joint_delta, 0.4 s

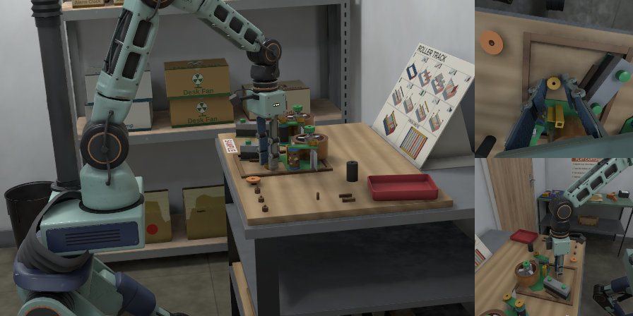R joints -2 17 24 112 -9 53 8, 426 166 46, 1 0 -100, -39 92 0, 32. Torso joints 219. Base. Camera 160 -1558 614, 10 95 -31, 99 -12 -5

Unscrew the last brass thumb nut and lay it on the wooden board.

R491462479434530597625500 B500500500
